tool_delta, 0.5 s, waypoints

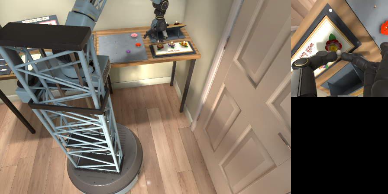R 102 810 1290, 0 100 0, -80 0 60, 7, tips 0 -17 158, 30 110 168, 0 13 160, -30 115 165. Camera 1691, 0 75 66, 100 0 0

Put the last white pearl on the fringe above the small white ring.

R499498500500499500493t500502499i500501499m500496498r500502499
